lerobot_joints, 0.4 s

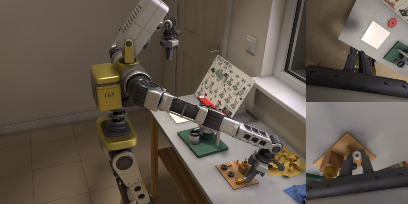R joints 74 38 -114 26 -59 87 11, 462 -436 32, -35 19 -92, -46 -89 -1, 22. L joints 96 73 -75 113 -80 109 61, 370 335 322, 0 0 -100, 33 -94 0, 12. Torso joints 464. Base. Camera -305 -1435 1074, 27 83 -48, 95 -31 -1
{"right_j1.pos": 74.0, "right_j2.pos": 37.9, "right_j3.pos": -113.7, "right_j4.pos": 26.5, "right_j5.pos": -59.1, "right_j6.pos": 86.7, "right_j7.pos": 11.4, "right_grip.pos": 20, "left_j1.pos": 96.4, "left_j2.pos": 73.0, "left_j3.pos": -74.9, "left_j4.pos": 112.7, "left_j5.pos": -79.6, "left_j6.pos": 108.8, "left_j7.pos": 61.1, "left_grip.pos": 11, "t1.pos": 464.4, "forward.pos": 0.0, "left.pos": 0.0, "turn_left.pos": 0.0}

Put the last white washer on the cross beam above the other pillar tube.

{"right_j1.pos": 88.0, "right_j2.pos": 52.3, "right_j3.pos": -114.1, "right_j4.pos": 57.0, "right_j5.pos": -65.2, "right_j6.pos": 82.9, "right_j7.pos": 16.0, "right_grip.pos": 17, "left_j1.pos": 96.3, "left_j2.pos": 73.0, "left_j3.pos": -74.8, "left_j4.pos": 112.7, "left_j5.pos": -79.6, "left_j6.pos": 108.8, "left_j7.pos": 61.1, "left_grip.pos": 11, "t1.pos": 464.6, "forward.pos": 0.0, "left.pos": 0.0, "turn_left.pos": 0.0}
